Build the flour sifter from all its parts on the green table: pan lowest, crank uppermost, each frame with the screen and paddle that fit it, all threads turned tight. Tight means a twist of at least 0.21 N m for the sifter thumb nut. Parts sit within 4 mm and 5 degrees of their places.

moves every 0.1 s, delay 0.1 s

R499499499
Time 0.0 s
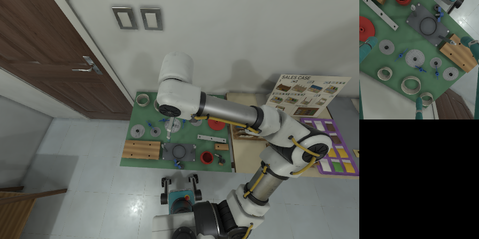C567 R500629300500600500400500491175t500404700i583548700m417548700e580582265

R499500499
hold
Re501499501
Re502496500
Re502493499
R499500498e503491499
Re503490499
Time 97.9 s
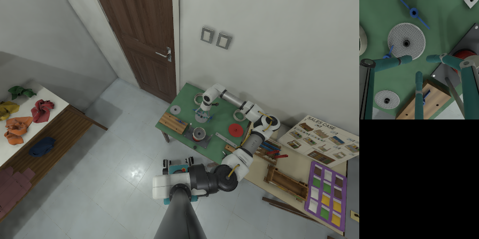C567 R549739362499600499457498410033t500477700i520512700m480511699e619657305

R480519557502497499500
R483514542
R488508526
R492504515
R496502507
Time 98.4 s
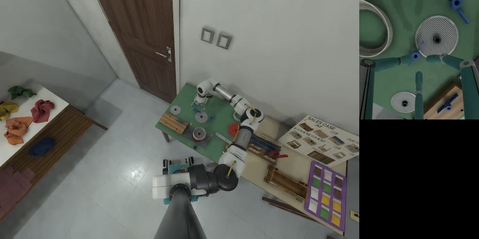C567 R543746382500600499459499409033t500477700i520512700m480511699e605661318

hold
R499499500
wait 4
R500498498
hold
hold
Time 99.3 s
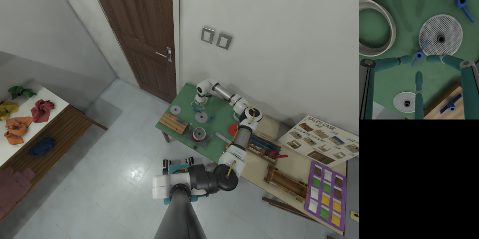C567 R543746384500600500459500409033t500477700i520512700m480511699e603661319

hold
hold
R499515499
R499530500
R499540499
R499537500
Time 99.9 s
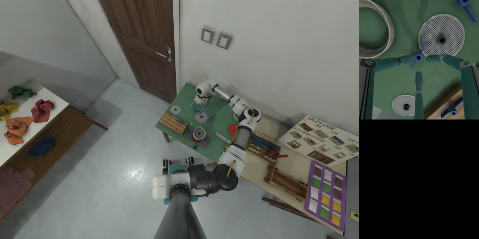C567 R543752384500600500459500409033t500477700i520512700m480511699e603663319

R499527499
R499516499
R499508499
hold
hold
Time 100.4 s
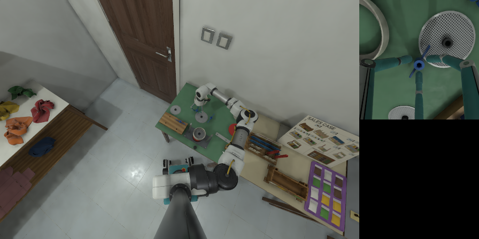C567 R543761384500600500459500409033t500477700i520512700m480511699e602668319

hold
Rt500503500i497498500m502499500
Rt500506500i495497500m504498500
Ri495497500m504498500
Rt500505500i496497500m504498500
Rm504498500
